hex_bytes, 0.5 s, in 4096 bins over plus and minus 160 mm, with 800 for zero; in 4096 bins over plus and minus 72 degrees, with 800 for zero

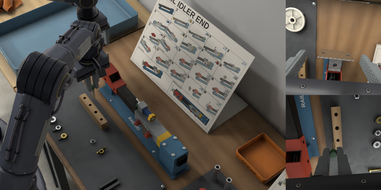R -160 1071 906, 0 100 0, -82 0 -57, 13. L -172 1068 1072, 0 100 0, 82 0 57, 101. Base. Camera 1206, 0 78 63, 100 0 0

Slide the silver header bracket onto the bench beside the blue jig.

8F8874982800800800FFF730842A8C7FD80680814A800800800
